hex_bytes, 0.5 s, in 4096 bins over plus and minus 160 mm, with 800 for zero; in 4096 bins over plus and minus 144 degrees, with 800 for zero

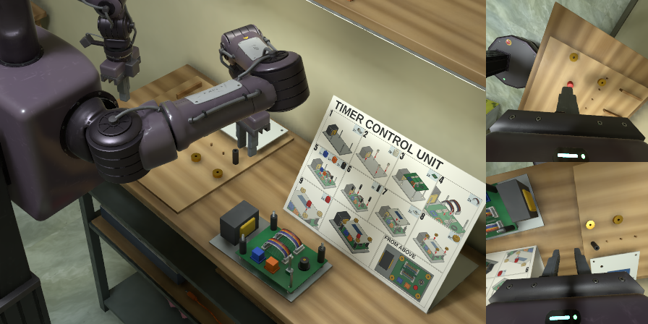R 7 1171 1371, 0 100 -1, -61 0 79, 29. L -302 1170 1570, 0 100 -1, 43 0 90, 0. Base. Camera 1307, 0 66 75, 100 0 0

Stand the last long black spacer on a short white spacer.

694C0AA607FF7FA80DBD880B805804800800800FFB800800800
